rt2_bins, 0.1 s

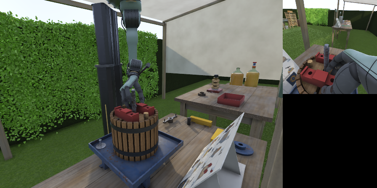R 219 -391 291, 45 -28 -85, -50 -86 2, 43, tips 19 25 149, 31 86 150, 8 87 150, -13 49 77. Base. Camera 412 -1020 519, -25 93 -26, 97 25 -3

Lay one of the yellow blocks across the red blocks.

0 128 128 139 128 128 128 163 128 128 128 128 128 128 128 128 128 128 128 128 128 128 128
